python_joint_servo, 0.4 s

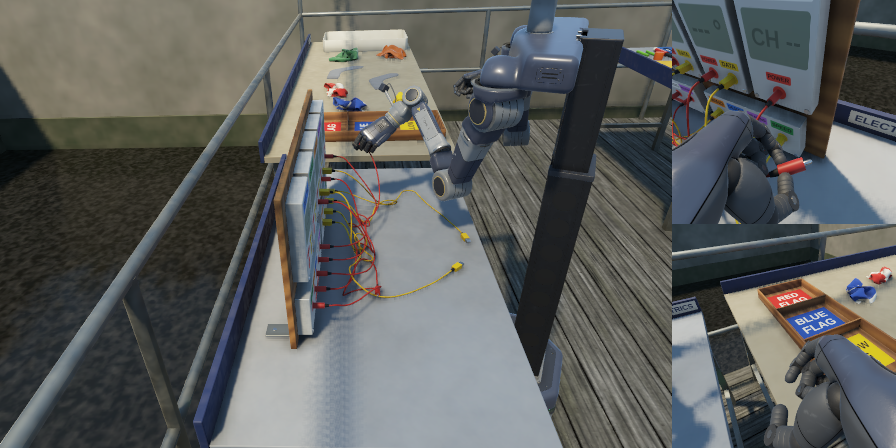R joints 90 33 -13 103 71 -115 -2, 301 -457 243, 23 57 -79, 94 -34 3, 15, tips 17 26 106, 17 68 108, 6 43 74, -10 40 66, -22 39 60. L joints -41 31 -1 93 -50 -104 102, 517 29 191, 52 -15 -84, -32 -95 -3, 1, tips 17 -34 106, 19 -56 108, 7 -45 63, -10 -43 56, -22 -42 51. Torso joints 614. Base. Camera -79 1372 809, 39 -75 -53, -90 -44 -3
right.servo_j([1.574, 0.568, -0.230, 1.798, 1.245, -2.014, -0.028])
right.gripper.move(0.015)
right.move_thumb(0.017, 0.026, 0.106)
right.move_index(0.017, 0.068, 0.108)
right.move_middle(0.006, 0.043, 0.074)
right.move_ring(-0.010, 0.040, 0.066)
right.move_little(-0.022, 0.039, 0.060)
left.servo_j([-0.724, 0.547, -0.011, 1.626, -0.865, -1.817, 1.784])
left.gripper.move(0.001)
left.move_thumb(0.017, -0.034, 0.106)
left.move_index(0.019, -0.056, 0.108)
left.move_middle(0.007, -0.045, 0.063)
left.move_ring(-0.010, -0.043, 0.056)
left.move_little(-0.022, -0.042, 0.051)
torso.move(0.614)
base.move(0.000, 0.000, 0.000)

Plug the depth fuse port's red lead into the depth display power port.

right.move_thumb(0.017, 0.026, 0.107)
right.move_little(-0.021, 0.039, 0.059)
left.servo_j([-0.686, 0.426, 0.009, 1.885, -0.979, -1.993, 1.725])
left.gripper.move(0.000)
left.move_thumb(0.019, -0.050, 0.097)
left.move_index(0.022, -0.041, 0.097)
left.move_middle(0.007, -0.045, 0.062)
left.move_ring(-0.011, -0.044, 0.055)
left.move_little(-0.021, -0.041, 0.052)
